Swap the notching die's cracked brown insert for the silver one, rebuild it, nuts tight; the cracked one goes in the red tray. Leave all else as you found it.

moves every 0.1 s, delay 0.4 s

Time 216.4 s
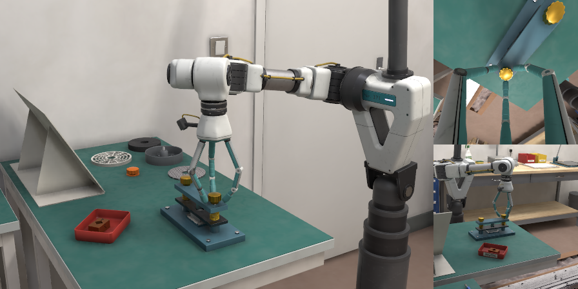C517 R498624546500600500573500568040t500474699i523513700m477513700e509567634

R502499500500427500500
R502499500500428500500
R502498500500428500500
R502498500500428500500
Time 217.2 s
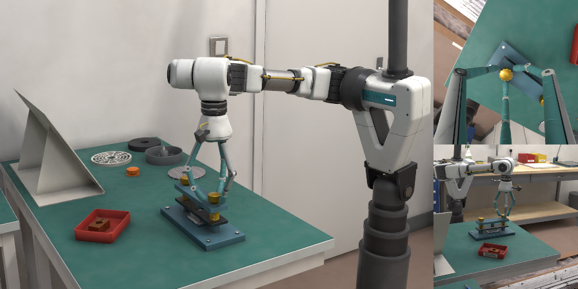C517 R498624546500600500431500572040t500474699i523513700m477513700e509567634

R502499500500427500500
R502499500500428500500
R501499500500428500500
R501499500500431500500
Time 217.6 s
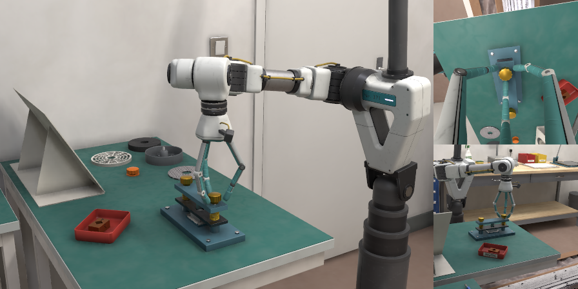C517 R498624546500600500400500500040t500474699i523513700m477513700e509568634

R501499500500449501500
hold
hold
R502499500501496500500
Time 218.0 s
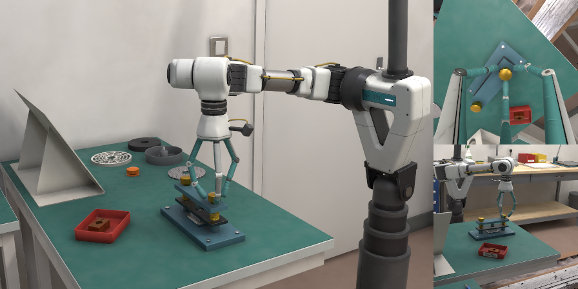C517 R498624546500600499429500429040t500474699i523513700m477513700e509568634

hold
hold
hold
hold
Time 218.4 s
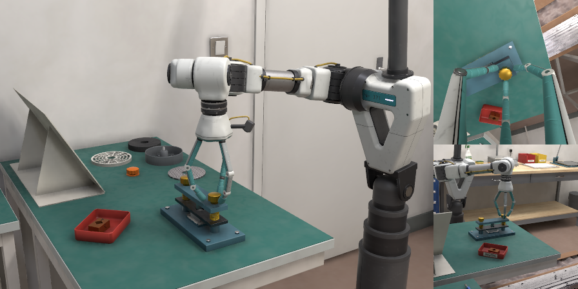C517 R498624546500600499458499409040t500474699i523513700m477513700e509568634

hold
hold
R501498500
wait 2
R502498500500501500500t500505500i496497500m505497500
R502498500500503500500
R502498500500505500500t500505500i495497500m505497500
R501499500500508500500t500505500i495498500m505497500
R501499500500513500500t500505500i495498500m501500500
